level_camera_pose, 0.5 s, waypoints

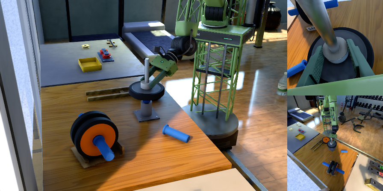R 13 509 1144, -68 52 -52, -61 0 79, 49. Base. Camera 664, 0 44 90, 100 -1 0
R503627536432552448439500579049 B500500500

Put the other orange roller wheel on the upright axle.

R503627536432552448439500579072
